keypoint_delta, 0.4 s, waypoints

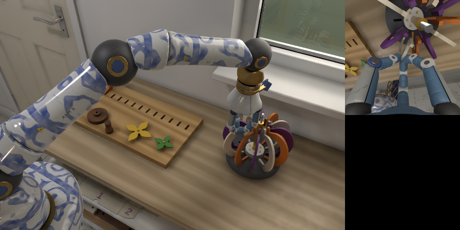R 176 655 647, -4 100 2, 17 3 -99, 1, tips 0 -11 146, 5 5 145, -5 5 144. Base. Camera 816, -1 68 73, 100 2 0

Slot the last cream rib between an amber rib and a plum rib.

R508506507490501507494500481t500521488i479486483m520486484 B500500500
